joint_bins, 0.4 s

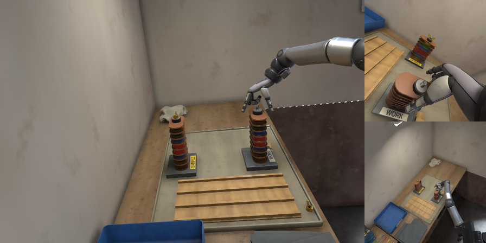R joints 139 43 -82 58 76 -65 -56, 309 -691 214, 17 18 -97, 71 -70 0, 60, tips 13 -10 103, 13 88 104, 5 37 62, -8 34 55. Torso joints 737. Base. Camera 972 131 622, -38 -84 -38, -89 45 -11

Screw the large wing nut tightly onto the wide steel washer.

135 113 115 136 127 118 133 168 128 132 129 128 124 129 128 128 128 128 128 128 128 128 128 128
